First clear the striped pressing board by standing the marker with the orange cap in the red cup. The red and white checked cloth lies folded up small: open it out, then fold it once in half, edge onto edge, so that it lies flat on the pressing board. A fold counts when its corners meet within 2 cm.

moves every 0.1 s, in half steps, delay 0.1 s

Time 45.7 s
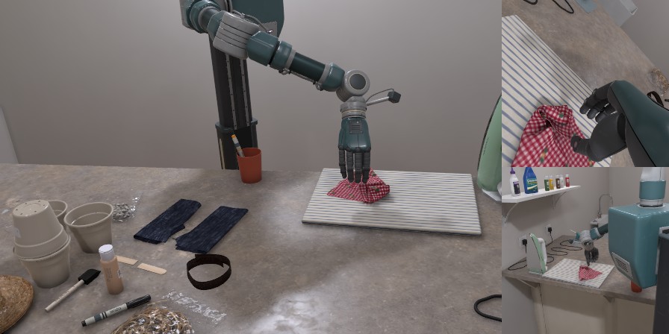C525 R558646541500600501487501401036t515521624i521572625m504572625r488573622l472575610e486561580

hold
R502504508496492500500
R502510511493484500500
R499516514491476501500
R498520515488474500500
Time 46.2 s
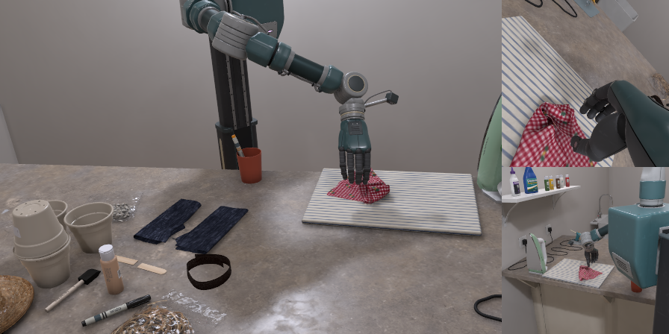C525 R558648542500600498494498400036t515521624i521572625m504572625r488573622l472575610e486562579

R498526513491482501500
R502530508496492500500
R506528506
R506524506
R504514502
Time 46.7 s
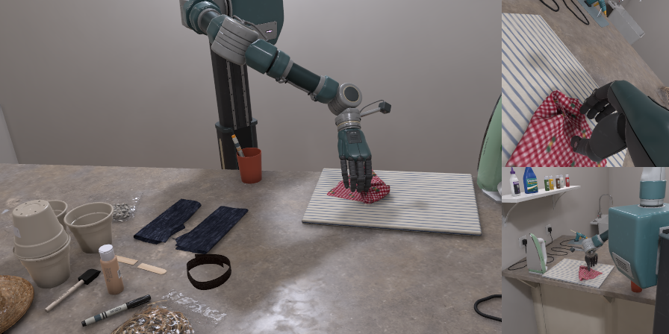C525 R558655544500600493505493400036t515521624i521572625m504572625r488573622l472575610e485564580

R504508502
R504504502
hold
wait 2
R501498502t500505500i500496500m500495500r500494500l500496500
R500498500
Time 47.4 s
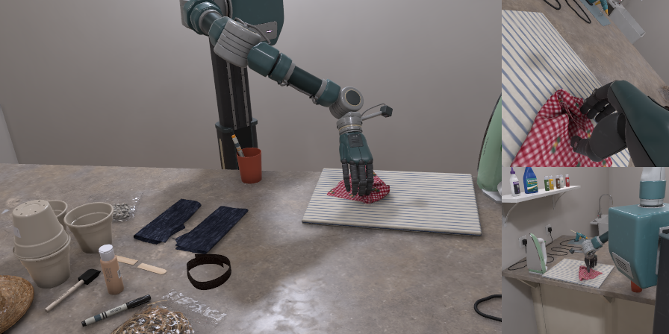C525 R559657544500600493505493400036t515521624i521572625m504572625r488573622l472575610e486566580

R502498499t500505500i500496500m500495500r500494500l500496500
R502498499t500504500i500496500m500495500r500494500l500495500
R502498499t500504500i500496500m500495500r500494500l500495500
R499500498t500504500i500495500m500495500r500494500l500494500
R499500498t500504500i500495500m500495500r500494500l500494500
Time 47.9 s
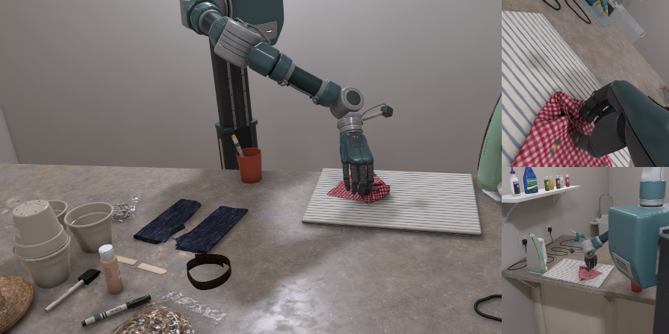C525 R559656543500600493505493400021t515528624i521566625m504564625r488563622l472568610e487567580

R501498497t499504500i500495500m500495500r500494500l500494500
Rt499504500i500495500m500495500r500494500l501494500
R502498499t500504500i500495500m500495500r500494500l501494500
R502498499t500505500i500495500m500495500r500494499l500494500
R502500499t500505500i500495500m500495500r500494499l500494500
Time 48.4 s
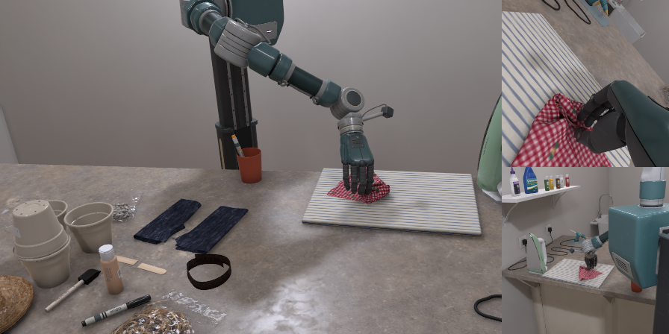C525 R559656542500600492505492400006t515535624i521557625m504555626r488552622l473557610e487567581

Rt500505500i500495500m500495500l500494499
Rt500505500i500494500m500494500l500495499
R499498503t500505500i500494499
R499496503t500507499i500494498
R497488502t500508499
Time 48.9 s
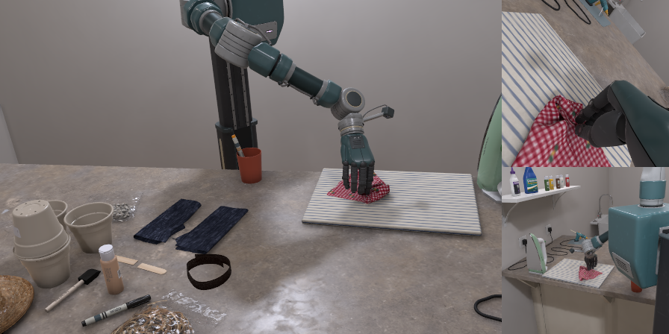C525 R559657541500600493505493400000t515539625i521551626m504549626r488547621l472549609e487567581

R495480503t501507498m500497499
R495474503t502511496i499493498m501495498
R493472504t502516494i499491497m501494497
R493472504
R495476503t502516494
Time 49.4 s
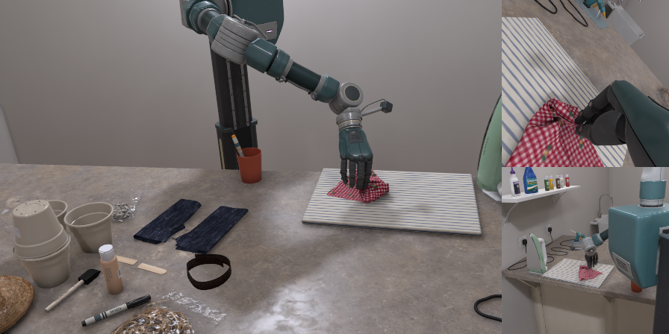C525 R558652541500600492505492400000t514540625i522550626m504548627r488547621l472549609e485564579

R498486504t502517494i498491497
hold
hold
hold
hold
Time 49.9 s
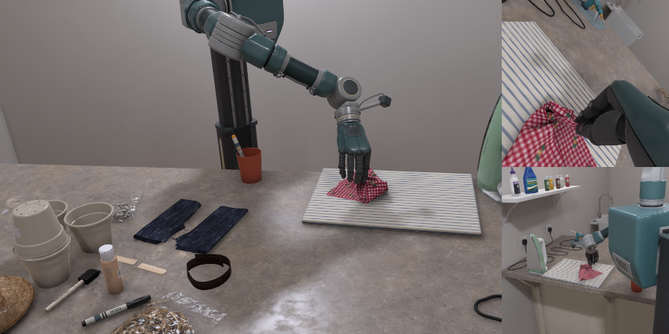C525 R557649541500600493505493400000t514541625i521550626m504548626r488547621l472549609e483561578

hold
R502492499502496499500
R504482495503490501500
R505466490504484500500
R508454486505478501500
R511446479507474500500
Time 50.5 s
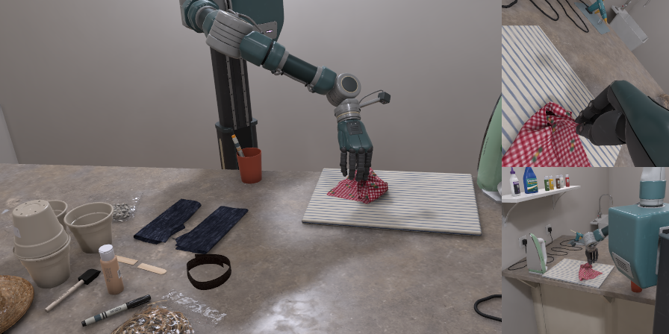C525 R558646540501600495511494401000t514541625i521550626m504548626r488547621l472549609e482559578

R513444478507472500500
R519444477505472501500
R523448477503470501500
R532450476502466499500m500494497
R534456475500466500500
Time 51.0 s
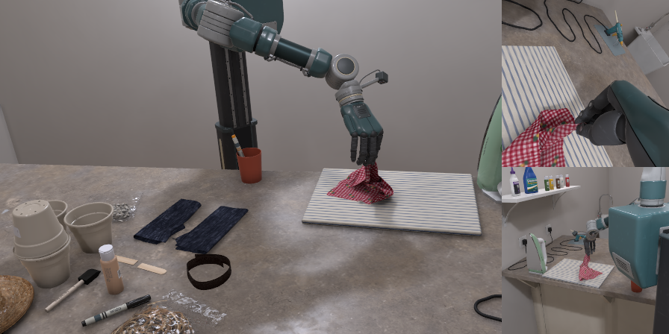C525 R562632534500600500535500406000t514541625i521550626m504549627r488547621l472549609e478552576

R534458475500468500500
R531460479500470500500
R526470484500476500500
R516480492499484498500
R508490498499492498500
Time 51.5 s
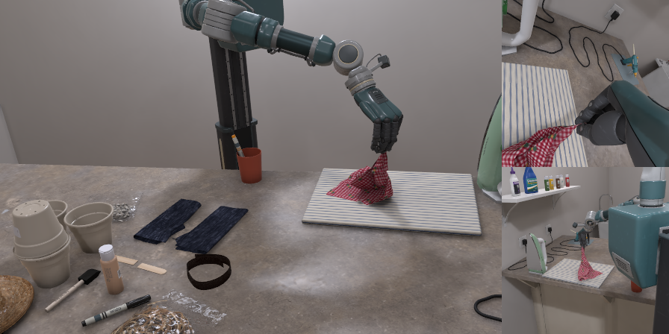C525 R570622527500600500560500420000t513541625i521550626m503548626r488547621l472549609e480551577

hold
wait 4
R500500504
hold
R500500504
hold
